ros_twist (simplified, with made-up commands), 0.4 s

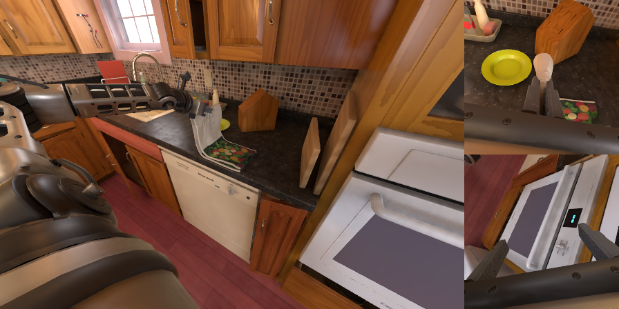R 341 -515 1230, 34 62 -71, 42 57 71, 110. L 524 518 1094, 88 9 -46, 7 -99 -7, 7. Head 39 36. Camera 108 55 1320, 63 51 -59, 63 -78 0

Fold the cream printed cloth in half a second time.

right_twist: {linear: {x: 0.000, y: 0.000, z: 0.000}, angular: {x: 0.00, y: 0.00, z: 0.00}}
right_gripper: {position: 0.110}
left_twist: {linear: {x: 0.008, y: -0.051, z: -0.002}, angular: {x: 0.06, y: 0.02, z: -0.03}}
left_gripper: {position: 0.007}
head: {pan: 0.00, tilt: 0.00}
